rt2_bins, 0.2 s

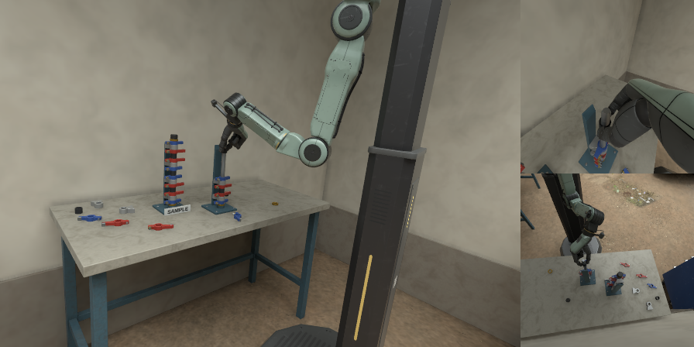R 582 -30 1026, 50 2 -87, 4 -100 0, 10, tips 19 35 149, 21 75 150, 8 54 76, -13 51 67. Base. Camera -264 945 1205, 54 -81 -21, -82 -57 9

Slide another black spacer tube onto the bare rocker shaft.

0 128 128 96 128 128 128 255 128 128 128 128 128 128 128 128 128 128 128 128 128 128 128
